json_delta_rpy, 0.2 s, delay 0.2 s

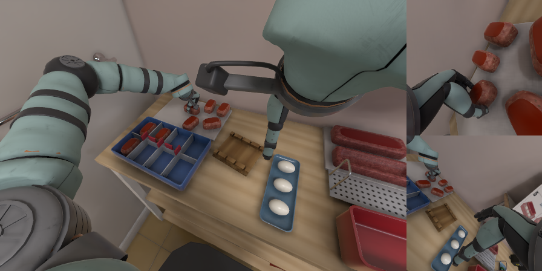R 342 23 302, 0 0 -100, 100 0 0, 81, tips 13 -10 103, 18 89 104, 3 90 105. L 636 365 35, 2 27 -96, -100 8 0, 25, tips 13 -12 104, 13 -62 105, 5 -37 61. Base. Head 26 41. Camera 138 38 491, 59 33 -74, 43 -90 -6

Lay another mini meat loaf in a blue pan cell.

{"left": {"position": {"x": -0.8, "y": 0.4, "z": 13.3}, "grip": 0.10, "thumb": {"thumb_x": -0.6, "thumb_y": -1.2, "thumb_z": -0.2}, "index": {"index_x": -0.6, "index_y": 1.1, "index_z": 0.0}, "middle": {"middle_x": 0.0, "middle_y": 0.0, "middle_z": -1.5}}}
